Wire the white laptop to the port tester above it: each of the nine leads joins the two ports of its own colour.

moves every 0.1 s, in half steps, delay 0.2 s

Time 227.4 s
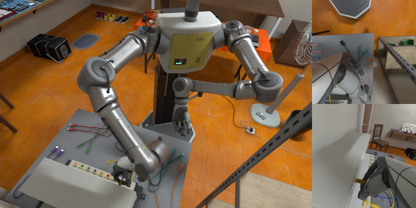C549 R469688305486591461409504541000t518543621i519561623m507548568r489546560e451594363 L542672354523528407530407479017t516472622i517426624m507453580r489457571e617613379

Rt503528486 L572338502523448557500e611390560
Rt503528485 L560332523519454559500e607396573
Rt503528485 L552330541517460558500e602406584
Rt503528486 L542334557516466556500e591418590
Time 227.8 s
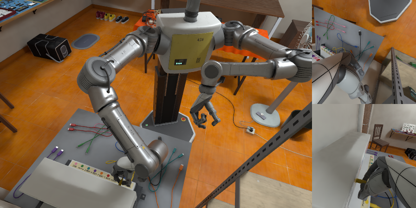C549 R469688305486591461409504541000t518543621i519561623m507548568r489546560e451594363 L559644350539556427569430483017t516472622i517426624m507453580r489457571e641590388

Rt503528486 L533346568513472552500e579432591
Rt503528486 L526360573511476547500e567442590
Rt503528485 L521380574510482540500e557456583
Rt503528485 L516404567507488532500e543468570
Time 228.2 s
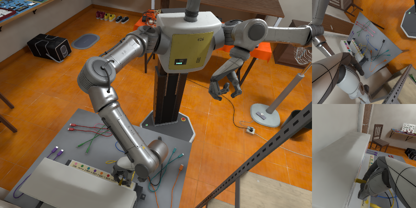C549 R469688305486591461409504541000t518543621i519561623m507548568r489546560e451594363 L568611361528577443593464497017t516472622i517426624m507453580r489457571e661572406

Rt503528486 L512428556506490525500e532480554
Rt503528486 L506452540503494517500e521488536
Rt503528486 L503476521502496510500
R501496498t503528485 L501492507
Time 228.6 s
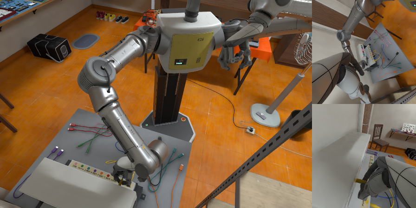C549 R469688305486591461409504541000t518543621i519561623m507548568r489546560e451595363 L571590375513585449599488506017t516472622i517426624m507453580r489457571e671564422

Rt503528485
Rt503528486
Rt503528486
Rt502519492i504480488
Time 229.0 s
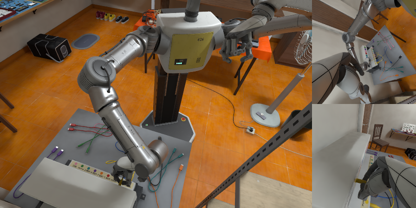C549 R469688305486591461409504541000t519543621i519561623m507548568r489546560e451595363 L571587378510586450599493508017t516472622i517426624m507453580r489457571e672563425

Rt500505498i501495498
Rt500500499i500499500
Rt500499500i500499500
Ri500499500
Rt500499500i500500499
Rt500497500i500502499
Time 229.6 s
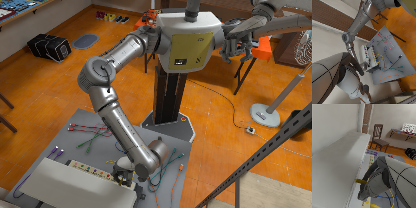C549 R469688304486591461409504541000t518541621i519564625m507548568r489546560e451594363 L571587378510586451599492508017t516472622i517426624m507453580r489457571e672563425

Rt498491500i499507498m500499505r500498504
Rt498490501i499510499m500498507r500497507
Ri499507500m500499508r500497507
Ri499502500m499500507r500499506
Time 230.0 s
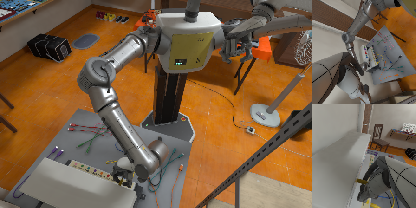C549 R469688304486591461409504541004t518537621i518567624m507548569r489546561e451594363 L571587378510586451599492508017t516472622i517426624m507453580r489457571e672563425

Rt500498500i500499500
R501492503r500501503
R502476505500502500500m500500501
R508466512500512500500
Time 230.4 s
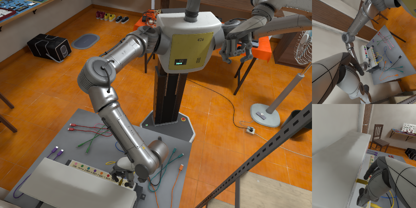C549 R469688304486591461409504541014t516529622i517573623m506547579r489543570e451594363 L571587378510586451599492508017t516472622i517426624m507453580r489457571e672563425

R522476528500534500500
R537496543499556502500
R547508552499568502500
R550510554499572502500
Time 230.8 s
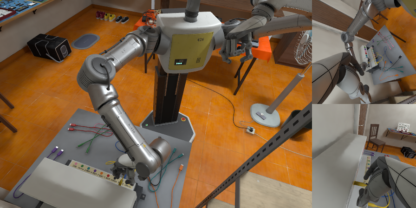C549 R471683307483591463414504550015t516529622i518573623m506546579r489544571e452593363 L571587378511586450599492508017t516472622i517426624m507453580r489457571e672563425

R549510556502574501500
R547510557502574501500
R544510558500574500500
R544510558500574500500
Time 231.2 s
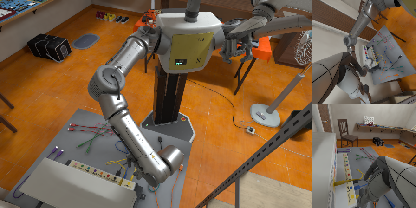C549 R480685318466591475448503585015t516529622i518573623m507546579r489544571e459600359 L571587378510586451599492508017t516472622i517426624m507453580r489457571e672563425

R545512556500574500500e497536501
R544512553500574500500e488532501
R543510555500576500500e474530508
R542510557500576500500e464528512
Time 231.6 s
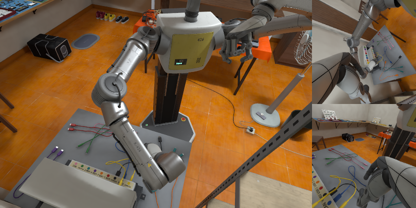C549 R489687330457590496498503600015t516529622i518573623m507546579r489544571e460608358 L571587378510586450599492508017t516472622i517426624m507453580r489457571e672563425

R540510556501574498500
R540510556501574498500
R539510555501576498500
R538510557501576498500
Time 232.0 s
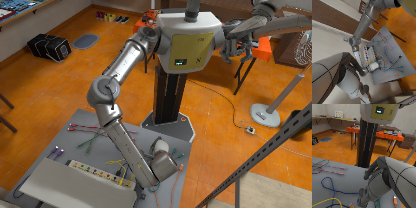C549 R498690341460590518548504588015t516529622i518573623m507546580r489544571e452612361 L571587378510586451599492508017t516472622i517426624m507453580r489457571e672563425

R540510558501576498500
R540516558501576498500
R538536557501574498500
R531564552501564498500
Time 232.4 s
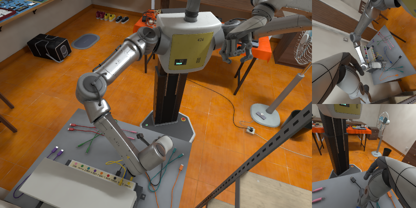C549 R507692353474590535585504552015t516529622i518573623m507546580r489544571e439614368 L571587378510586451599492508017t516472622i517426624m507453580r489457571e672563425

R521590536501544498500
R511600518499522497500
R506584507499508497500
R501554503
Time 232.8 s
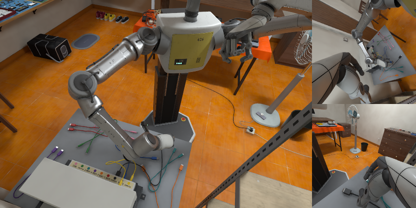C549 R514704363491589544599504512015t516529622i518573623m507546580r489544571e429620375 L571587378510586450599492508017t516472622i517426624m507453580r489457571e672563425

R500524504498502499500
R500506504
hold
hold
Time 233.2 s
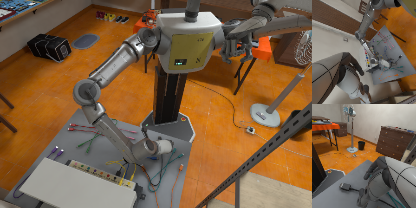C549 R514716364494590544600503508015t516529622i518573623m507546580r489544571e431628375 L571587378510586451599492508017t516472622i517426624m507453580r489457571e672563425

hold
hold
R500498500
hold
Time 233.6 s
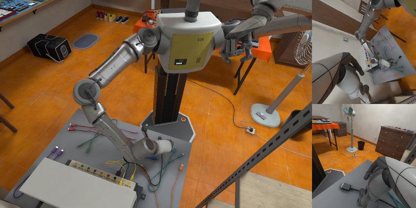C549 R514717364494590544600503508015t516529622i518573623m507546580r489544571e431628375 L571587378510586451599492508017t516472622i517426624m507453580r489457571e672563425

hold
R498502508500488500500
R497506516500476500500
R497508525500464500500
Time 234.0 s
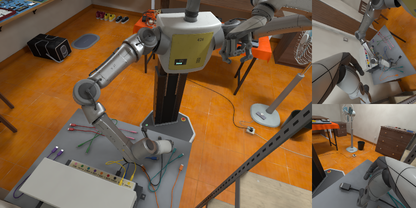C549 R514717364494590544600503508015t516529622i518573623m507546580r489544571e431628375 L571587378510586451599492508017t516472622i517426624m507453580r489457571e672563425

R495510531500456500500e538504475
R497516531500454500500
R496522529499460502500
R498528519499474502500
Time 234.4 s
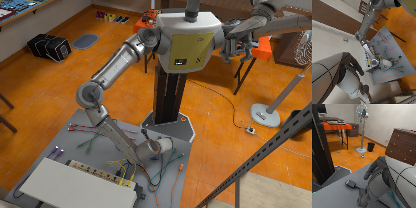C549 R513719368485590541595502530015t516529622i518573623m507546580r489544571e435629372 L571587378511586451599492508017t516472622i517426624m507453580r489457571e672563425

R498532508
R498532505500498500500
R496528509
R493518515
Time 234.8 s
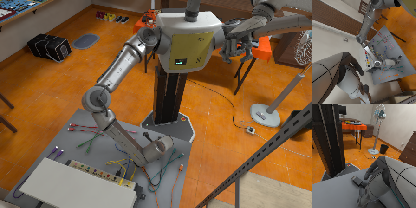C549 R512724371476590537588503548015t516529622i518573623m507546580r489544571e441632370 L571587378510586451599492508017t516472622i517426624m507453580r489457571e672563425

R493508516
R492504512
Ri500501501
hold
